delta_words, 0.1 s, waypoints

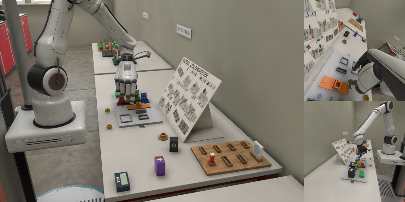R -104 510 1201, 0 100 -1, 4 -1 -100, 23, tips 21 36 176, 22 97 177, 9 62 106, -14 57 93, -31 56 84. Base. Camera 592, 0 40 92, 100 1 0

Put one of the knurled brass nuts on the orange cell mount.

R left 15 near 25 cw 5 open 1t500500500i500500500m500499499r500500500l500500500 B500501500
